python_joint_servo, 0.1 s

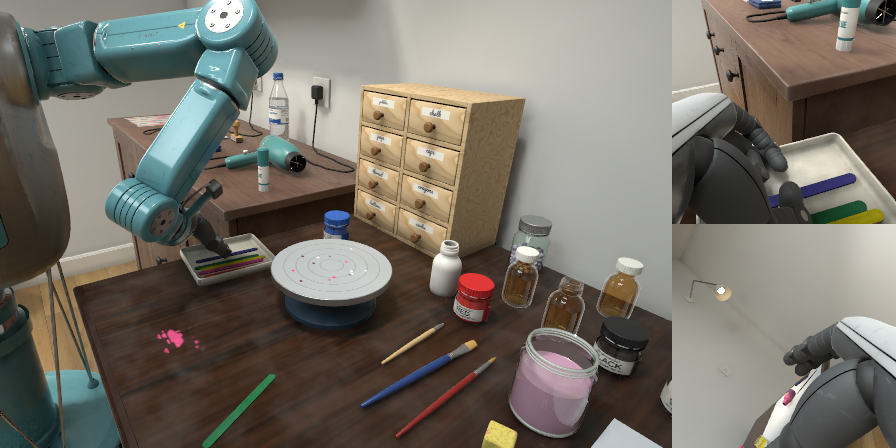R joints 21 22 -8 130 52 -33 72, 535 -105 997, 26 96 11, 96 -27 9, 96, tips 15 -12 123, 21 106 124, 4 106 125. L joints -56 137 28 124 -81 88 78, 299 405 765, 6 64 -77, 100 -8 0, 5, tips 18 -32 106, 18 -61 107, 6 -44 74. Torso joints 172. Camera 951 150 1124, -72 56 -41, 60 80 4
right.servo_j([0.372, 0.377, -0.133, 2.266, 0.901, -0.576, 1.265])
right.gripper.move(0.096)
right.move_thumb(0.015, -0.012, 0.123)
right.move_index(0.021, 0.106, 0.124)
right.move_middle(0.004, 0.106, 0.125)
left.servo_j([-0.985, 2.398, 0.489, 2.165, -1.406, 1.540, 1.362])
left.gripper.move(0.005)
left.move_thumb(0.018, -0.032, 0.106)
left.move_index(0.018, -0.061, 0.107)
left.move_middle(0.006, -0.044, 0.074)
torso.move(0.172)

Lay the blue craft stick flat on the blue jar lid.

left.servo_j([-1.000, 2.413, 0.493, 2.153, -1.416, 1.535, 1.356])
left.move_middle(0.006, -0.043, 0.075)
